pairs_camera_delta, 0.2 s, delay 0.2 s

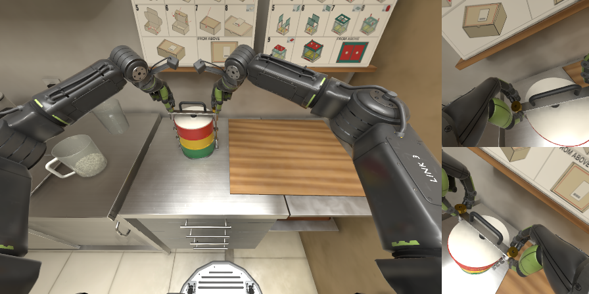R -17 -149 592, -18 71 68, -17 -70 69, 21, tips 14 30 123, 24 67 125, 6 65 124, -10 43 56, -22 42 51. L -196 -156 596, 19 65 73, 18 71 -68, 23, tips 16 -28 124, 24 -64 124, 7 -68 125, -10 -42 56, -22 -41 51. Base. Head 0 46. Camera 547, 0 -69 -72

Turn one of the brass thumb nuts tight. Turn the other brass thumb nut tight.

R: position x=-2 y=-1 z=+1 rotation rx=-0.2 ry=-26.3 rz=-26.3 grip=-2 thumb thumb_x=+0 thumb_y=+0 thumb_z=+1 index index_x=+0 index_y=-2 index_z=+0 middle middle_x=+0 middle_y=+0 middle_z=+0 ring ring_x=+0 ring_y=+0 ring_z=+0 little little_x=+1 little_y=+0 little_z=+0 | L: position x=-2 y=-2 z=+2 rotation rx=+0.3 ry=-26.0 rz=-27.2 grip=-1 thumb thumb_x=+0 thumb_y=+0 thumb_z=+0 index index_x=+0 index_y=+0 index_z=+0 middle middle_x=+0 middle_y=+1 middle_z=+0 ring ring_x=+0 ring_y=+0 ring_z=+0 little little_x=+0 little_y=+0 little_z=+0
